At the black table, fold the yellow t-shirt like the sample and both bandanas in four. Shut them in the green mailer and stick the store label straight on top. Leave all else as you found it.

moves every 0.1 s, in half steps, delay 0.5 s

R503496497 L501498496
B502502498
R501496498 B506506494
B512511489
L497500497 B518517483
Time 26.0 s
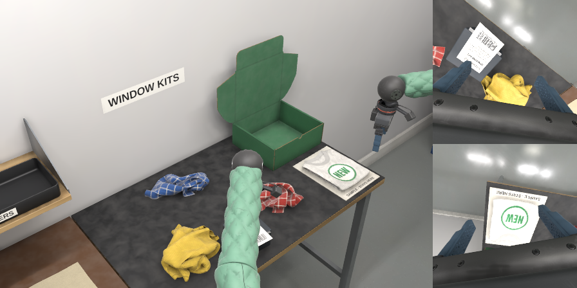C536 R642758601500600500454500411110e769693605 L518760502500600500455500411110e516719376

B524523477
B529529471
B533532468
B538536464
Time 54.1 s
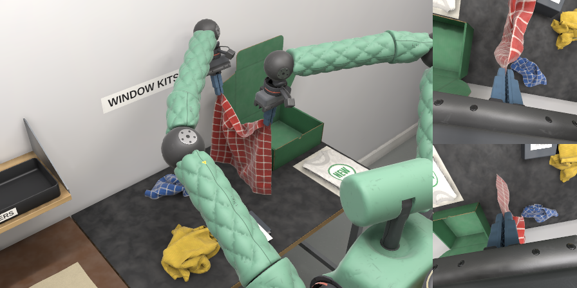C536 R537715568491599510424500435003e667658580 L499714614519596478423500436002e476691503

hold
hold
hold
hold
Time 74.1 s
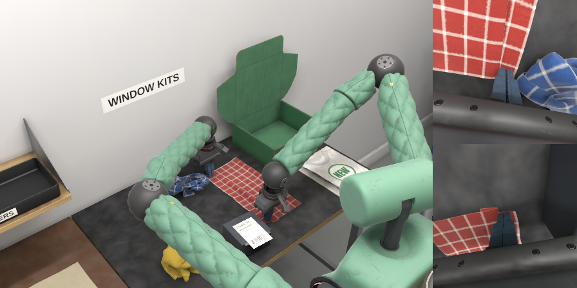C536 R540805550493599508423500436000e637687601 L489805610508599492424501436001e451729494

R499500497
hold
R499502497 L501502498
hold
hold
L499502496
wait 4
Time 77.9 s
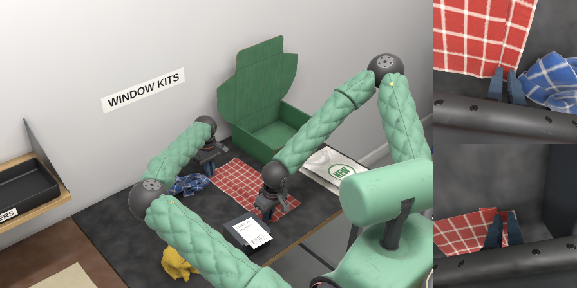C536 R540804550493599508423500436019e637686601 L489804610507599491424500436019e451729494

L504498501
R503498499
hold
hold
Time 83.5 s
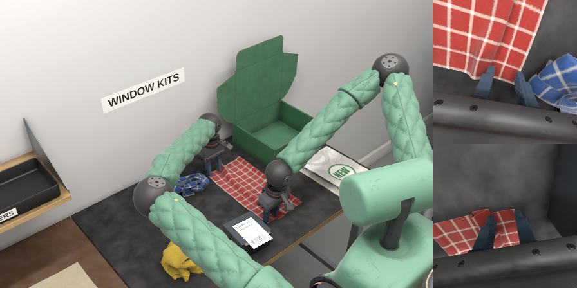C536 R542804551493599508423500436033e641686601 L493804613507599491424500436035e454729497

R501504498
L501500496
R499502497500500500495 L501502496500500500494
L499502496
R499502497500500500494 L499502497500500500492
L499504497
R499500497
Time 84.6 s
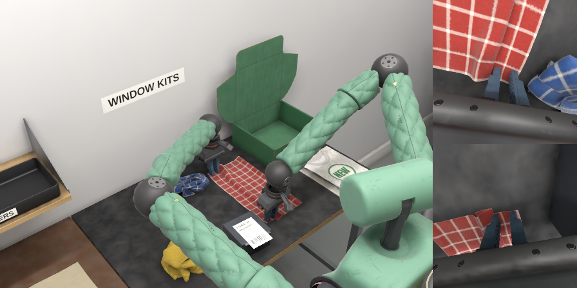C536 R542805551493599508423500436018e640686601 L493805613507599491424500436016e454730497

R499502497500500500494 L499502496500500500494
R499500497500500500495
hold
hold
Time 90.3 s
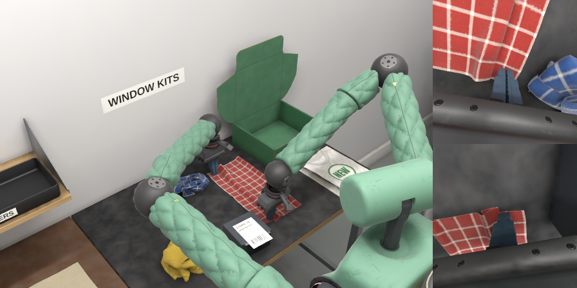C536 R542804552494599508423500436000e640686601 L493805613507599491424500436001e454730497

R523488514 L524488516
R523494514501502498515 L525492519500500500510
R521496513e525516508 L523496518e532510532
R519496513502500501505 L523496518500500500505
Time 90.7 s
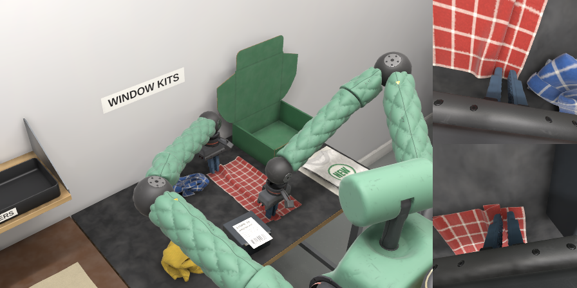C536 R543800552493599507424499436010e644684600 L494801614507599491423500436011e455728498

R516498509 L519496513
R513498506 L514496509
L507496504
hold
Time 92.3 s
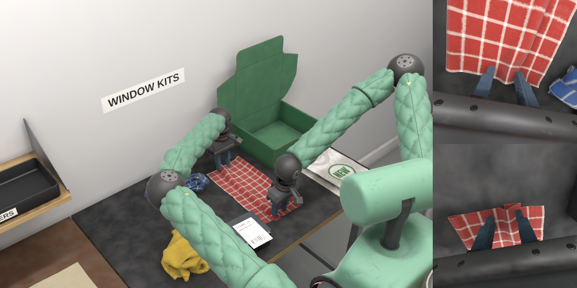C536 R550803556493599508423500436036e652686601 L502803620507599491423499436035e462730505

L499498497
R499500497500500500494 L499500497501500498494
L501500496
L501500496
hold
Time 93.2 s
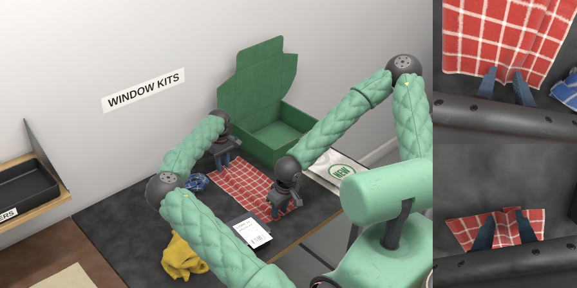C536 R550803556493599508423500436030e652687601 L502804620508599491423500436029e461731504

R501500498500500500494 L501502498500500500495
R501502498
R499500497500500500494 L501500498500500500494
R499500497
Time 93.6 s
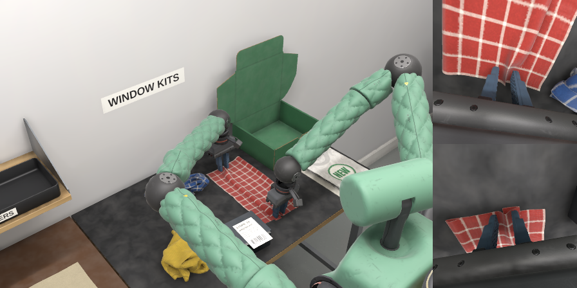C536 R550804556493599508423500436024e651687601 L502804620508599492423500436021e461731504

R501498498500500500494 L501500498500500500494
R501500498500500500494 L501500496500500500494
R499500496500500500495
R499500496 L499500497
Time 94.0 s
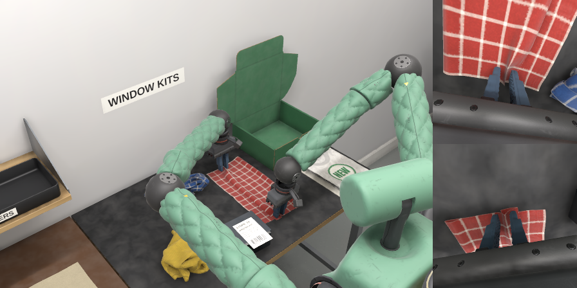C536 R550804556493599508423500436012e651687601 L502804620507599491424500436011e461732504

hold
R501500498
hold
hold
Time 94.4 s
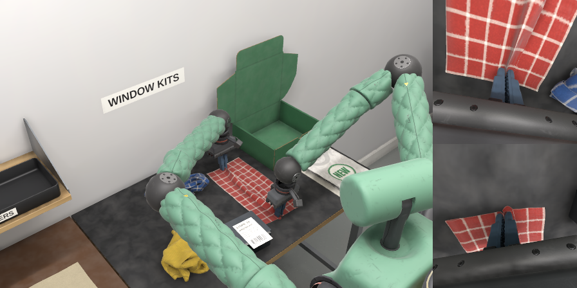C536 R550804556493599508423500436002e651687601 L502804620507599491424500436002e461732504

hold
hold
hold
hold
hold
hold
hold
hold
hold
hold
hold
hold
hold
hold
L499502497
hold
L499500497
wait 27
R501492496 L501492498
R503482497 L500482500
R504472499 L500470500
R506464500 L502462501
R508460501 L504458501
R508460503 L508460503
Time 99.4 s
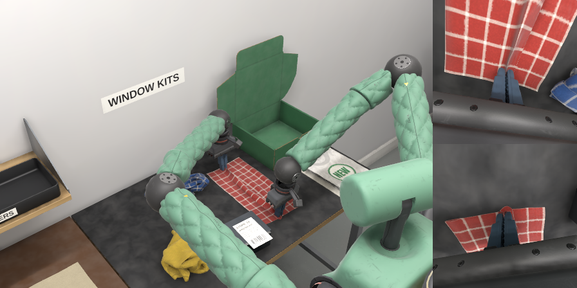C536 R550804556493599507423500436002e651687601 L502804620507599491424500436002e461732504

R510462508e527500496 L511464506
R511466510e530506499 L512466508
R512472508e525506500 L512470508
R509478505e515502499 L509478505
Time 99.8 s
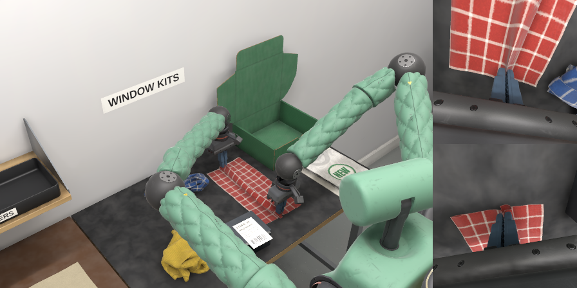C536 R551799556493599507423499436002e656684600 L502799621507599491424500436002e462729504

Re506506502 L506488502
R501494498
hold
hold
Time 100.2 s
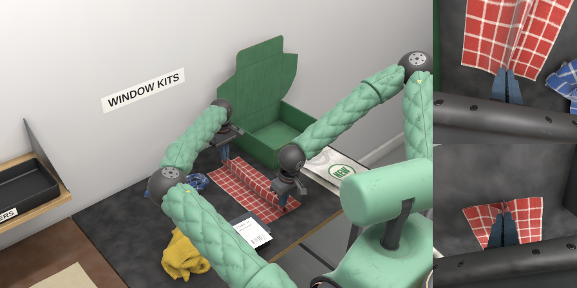C536 R554792558493599507423499436002e663682598 L504792623507599491424500436002e464726506

hold
hold
hold
L499498497
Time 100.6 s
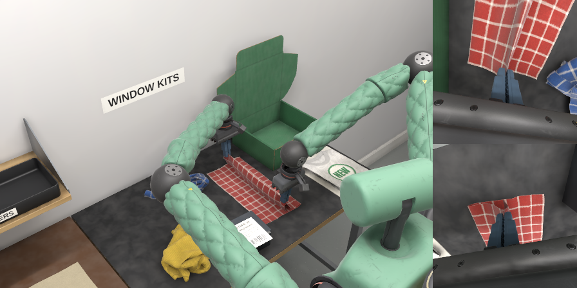C536 R555790559493599507423500436002e664682597 L505790624507599491424500436002e465726506

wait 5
R499504497 L501502496
R498510499 L501508496
R498516499 L501514496e513512513
R500518500 L503516499e514516515
R507518504 L508516503e517524518
R512516508 L513516506e522526522
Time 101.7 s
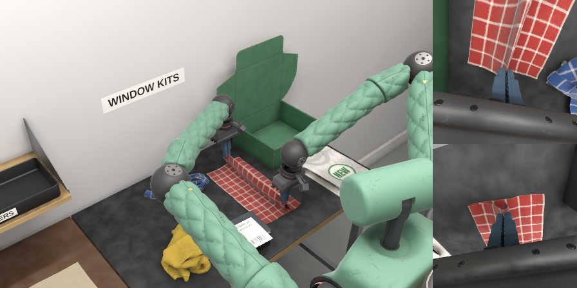C536 R555790559493599508423500436002e664682598 L505790624507599491424500436002e465726507

R519516513 L517514512e529524527
R520514515 L520512515e534526532
R518514515 L518516515e532528530
R515516511 L517516512e531524527
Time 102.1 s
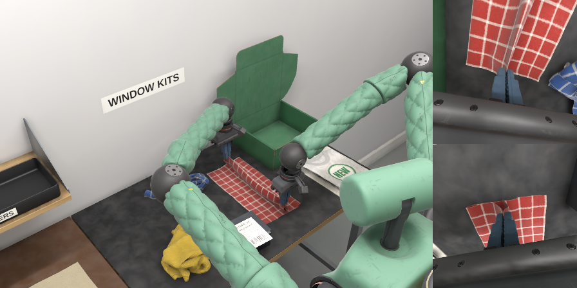C536 R555794560493599507423500436002e663684599 L506794624507599491424500436002e466727507

R516518509 L514516509
R514516509 L514514509
R512512508 L513512506
R509508505 L509508505
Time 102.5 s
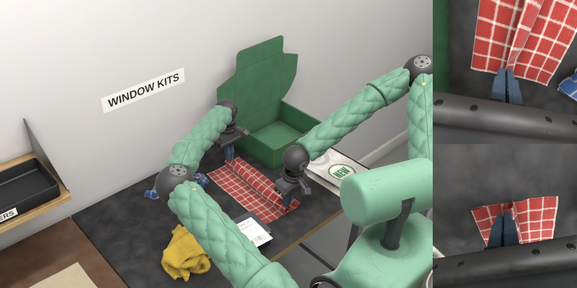C536 R559798563493599507423499436002e667687600 L510798627507599491423500436002e470730511

R504504501 L504504501
hold
hold
hold
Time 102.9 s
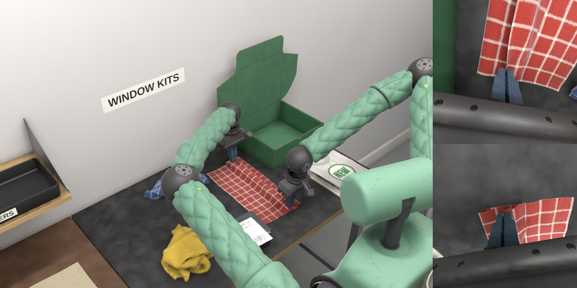C536 R561801565493599507423500436002e670690600 L512801630507599491424500436002e473732513

R501498498
hold
hold
hold
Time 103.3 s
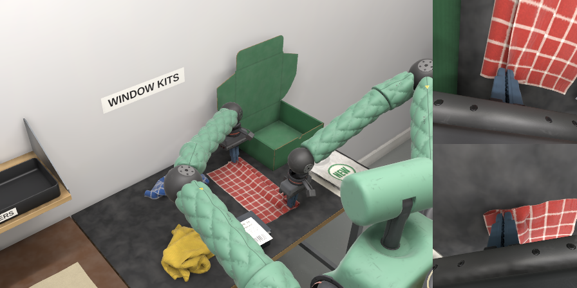C536 R562803566493599507423500436002e671690600 L513803630507599491424500436002e473732514

R499498496 L499498496
R497500495 L497500495
R496502494e489512507 L494500494
R494502494e487510506 L492500491
R492500491e485508506 L490498491
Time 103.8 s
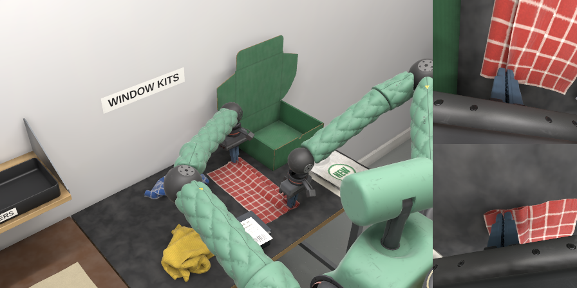C536 R562803566493599507423500436002e671690600 L513803630507599491424500436002e473732514

R491496489e483508507 L491496489
R491496489e481504506 L491496489
R490498491e480502504 L491498489
R489498490e480502504 L489498488
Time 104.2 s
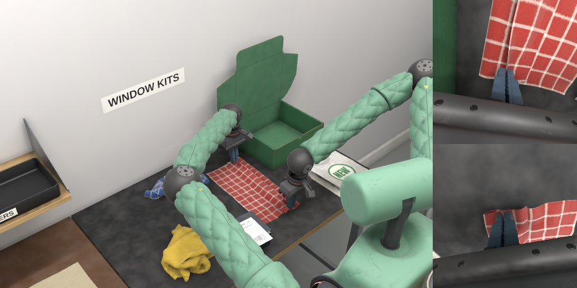C536 R561803565493599507423500436002e670691601 L512803630507599491424500436002e472733513

R489498488e477504505 L487496487
R487496487e475500504 L487496487
R486498485e475504506 L487496487
R484498484 L487498487
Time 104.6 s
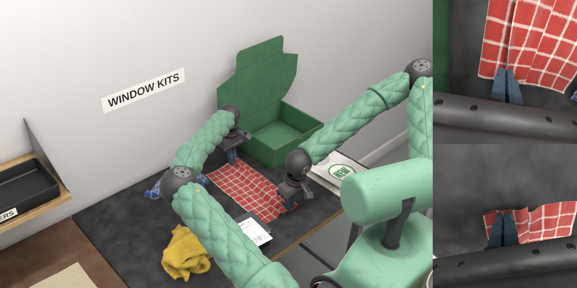C536 R559803563493599508423500436002e667690601 L510803628507599491423500436002e470732511

R484498484 L485496487
R484496486 L486496485
R484496486 L484496484
R485498487 L488496485
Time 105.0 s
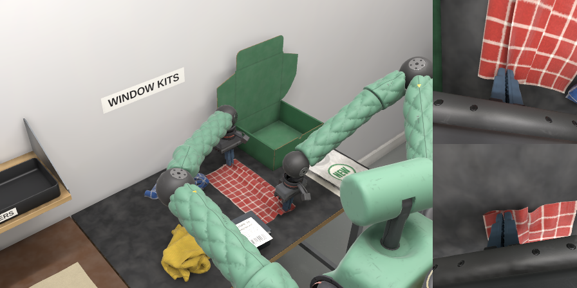C536 R557803561493599508423500436002e663689601 L507803626507599491424500436002e467732509

R489498488 L491498489
hold
hold
hold
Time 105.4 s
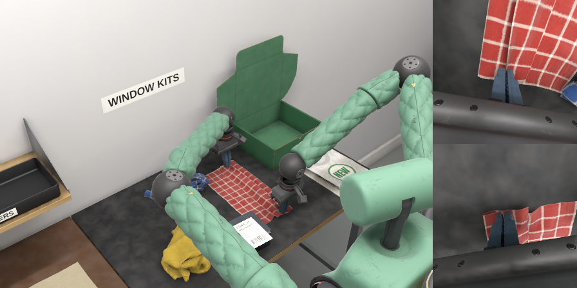C536 R554803559493599507423500436002e657688601 L505803623507599491424500436002e464732507

hold
hold
R499488496 L499486496
R499476496 L499474496e513496513
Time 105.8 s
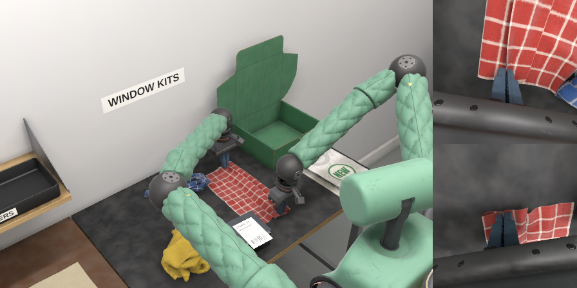C536 R552803558493599507423500436002e655687601 L504803622507599491424500436002e463732506

R501458496e516494497 L501458498e515486511
R505448497e523492493 L503446499
R504442499e527488490 L503438499
R504438499e525486489 L503438499
R504432499e527484488 L503432499
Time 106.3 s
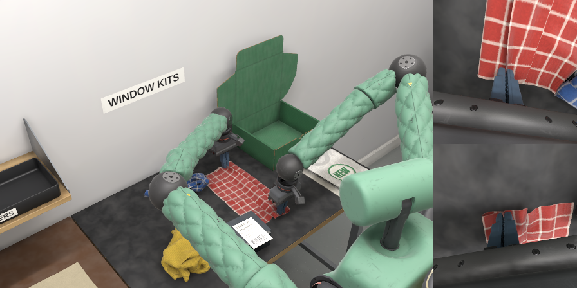C536 R552802558493599507423500436002e656686601 L503802622507599491424500436002e463731506

R506430500e529486489 L503430499
R508426503e533488488 L504426499
R509424505e536490487 L506422500
R511422506e537490485 L508422503
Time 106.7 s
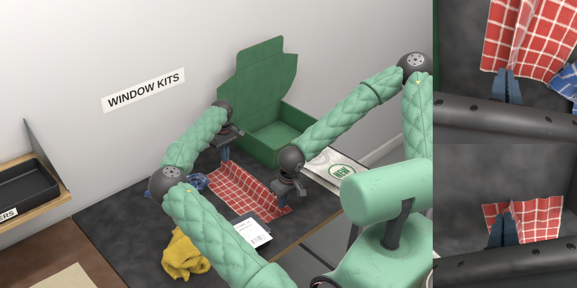C536 R553790558493599508423500436002e662682598 L504790623507599491424500436002e464724505

R513420506e537492485 L506420502
R515424507e533494488 L508424503
R516426509e533496488 L507424504
R517432512e533500490 L510430508
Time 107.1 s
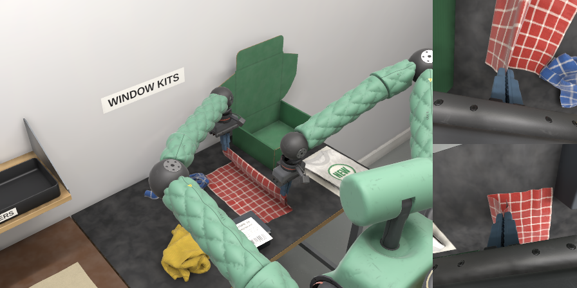C536 R554777559493599508423499436002e670678594 L505777623507599491424500436002e466717505

R520434515e535504490 L515432511
R523432518e539506490 L522432516
R529434520e541512490 L525434519
R532438523e542516493 L530438523
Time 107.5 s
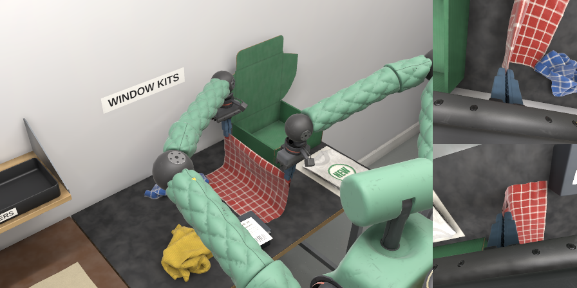C536 R557762561493599507423499436002e679675590 L506762624507599491424500436002e470710506

R535438528e542518493 L534438526
R539438530e544520494 L539440530500500500500
R539442530 L539442530
R534454526 L534452524
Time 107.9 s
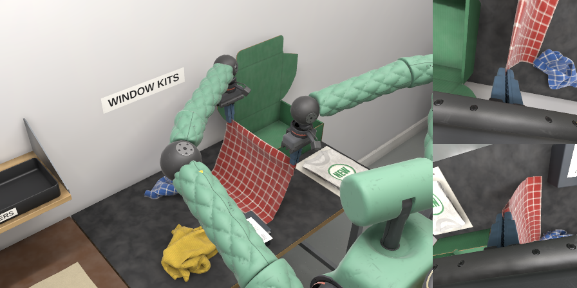C536 R562748565493599507423499436002e689676586 L510748627508599491424500436002e477704509

R524466516 L526466517
R512480508 L510482508
hold
hold
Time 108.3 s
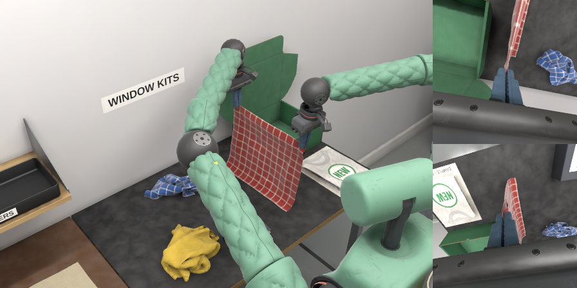C536 R570736571493599507423499436002e699679584 L517736634508599491424500436002e491700516

hold
hold
hold
R501496496
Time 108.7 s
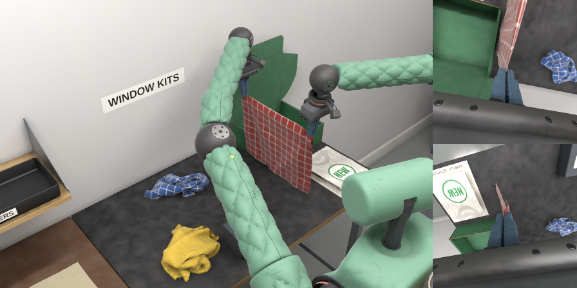C536 R574730575493599507423499436002e703680582 L522730638508599491424500435002e497699518

hold
hold
hold
hold
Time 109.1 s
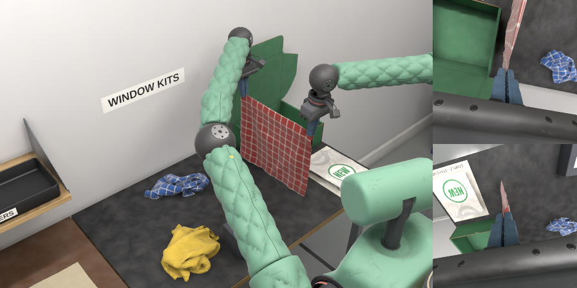C536 R574730575493599507423500436002e703680582 L522730638507599491424500436002e497699519

hold
hold
hold
hold
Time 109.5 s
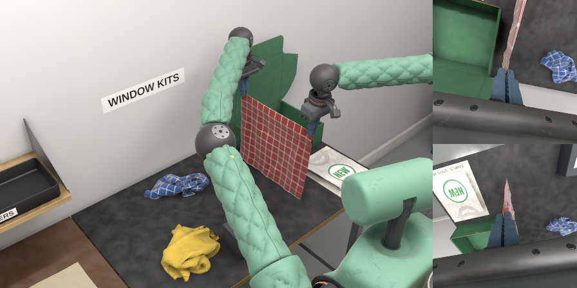C536 R574730575493599508423500436002e703680582 L522730638507599491424500436002e497699519

hold
hold
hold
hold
